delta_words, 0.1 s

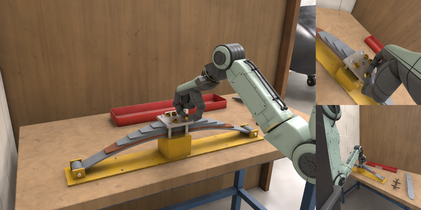R 100 376 864, -2 100 2, -63 -3 77, 3, tips 22 39 128, 25 70 130, 8 53 77, -13 50 70. Base. Camera 516, 0 35 94, 100 0 0

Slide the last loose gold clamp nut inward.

R up 2 close 3t501508497i501492495m500501499r500500499 B500500500
